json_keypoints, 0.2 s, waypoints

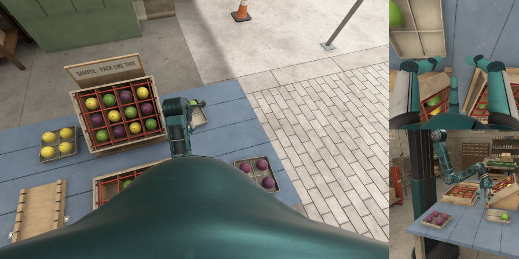R 478 46 114, -1 0 -100, -98 18 1, 53, tips 0 -35 152, 30 17 152, -30 17 152. Base. Camera 94 -1 799, 47 -1 -88, -1 -100 0
{"arm": {"points": [478.6, 45.5, 233.9, 513.7, 39.6, 113.6, 441.8, 52.4, 114.1], "thumb": [0.0, -35.0, 151.9], "index": [30.0, 17.3, 152.5], "middle": [-30.3, 17.5, 152.4]}, "base": [0.0, 0.0, 0.000]}

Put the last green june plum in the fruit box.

{"arm": {"points": [539.5, 31.6, 233.8, 575.2, 21.8, 113.9, 504.2, 40.3, 113.7], "index": [30.1, 17.8, 152.5], "middle": [-29.7, 17.6, 152.3]}}
